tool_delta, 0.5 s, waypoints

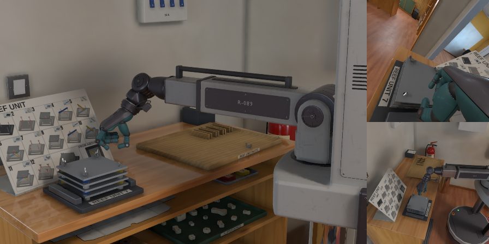R -227 494 1527, 0 100 -3, -95 -1 -30, 10, tips 18 27 104, 18 68 105, 7 37 87, -9 31 79, -18 32 70. Base. Camera 627, 0 25 97, 100 1 0

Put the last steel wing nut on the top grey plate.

R393359487500498568499t500500500i500500500m500500500r500500500l500500501 B500500500
